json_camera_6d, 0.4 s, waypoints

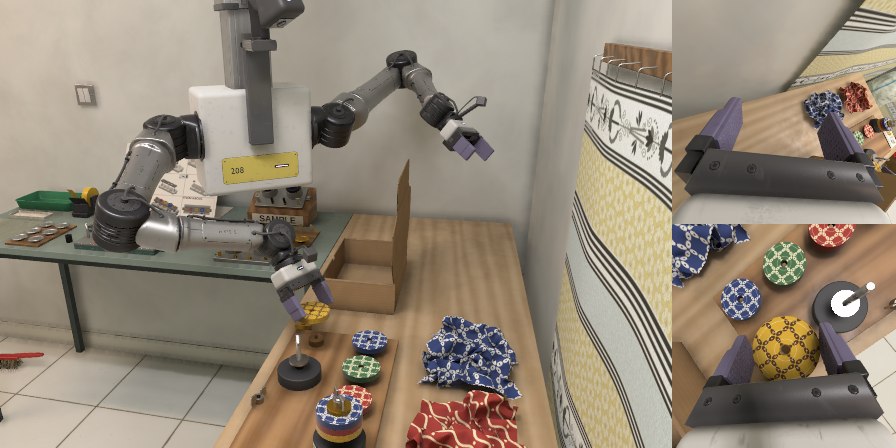R -52 183 1209, 49 86 -14, -66 26 -71, 79. L 376 -189 1451, 55 73 -41, -66 7 -75, 94. Base. Camera 706, -1 -94 -34
{"right": {"position": [-0.052, 0.183, 1.209], "rotation": [0.573, -0.435, -0.695, -0.659, 0.260, -0.706], "gripper": 0.079}, "left": {"position": [0.376, -0.189, 1.451], "rotation": [0.513, -0.683, -0.519, -0.660, 0.073, -0.748], "gripper": 0.094}, "base": [0.000, 0.000, 0.000]}

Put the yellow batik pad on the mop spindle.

{"right": {"position": [-0.068, 0.168, 1.129], "rotation": [0.544, -0.423, -0.725, -0.700, 0.247, -0.670], "gripper": 0.072}, "left": {"position": [0.376, -0.189, 1.451], "rotation": [0.514, -0.683, -0.519, -0.659, 0.073, -0.748], "gripper": 0.094}, "base": [0.000, 0.000, 0.000]}
